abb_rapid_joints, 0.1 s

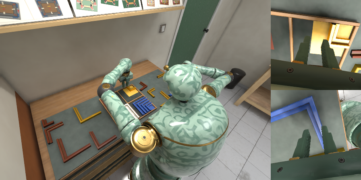R joints 127 95 -110 138 -126 116 -79, 326 -375 72, 0 1 -100, -99 11 0, 24. L joints 108 6 -94 66 132 -108 90, 573 6 86, 0 0 -100, -9 -100 0, 24. Torso joints 245. Base. Camera -29 414 773, 53 -46 -71, -60 -80 7
T_ROB_R: MoveAbsJ [126.9,94.8,-109.7,138.2,-125.9,116.4,-78.7], vmax, fine, tool0;
T_ROB_R: g_MoveTo 24.0;
T_ROB_L: MoveAbsJ [108.2,5.5,-94.3,66.1,132.2,-108.3,89.9], vmax, fine, tool0;
T_ROB_L: g_MoveTo 23.9;
Set_torso [244.8];
Set_base [0.0,0.0,0.0];

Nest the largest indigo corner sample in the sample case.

T_ROB_R: MoveAbsJ [124.9,97.5,-110.0,138.3,-127.9,115.4,-86.2], vmax, fine, tool0;
T_ROB_L: MoveAbsJ [108.2,5.5,-94.3,66.0,132.2,-108.3,89.8], vmax, fine, tool0;
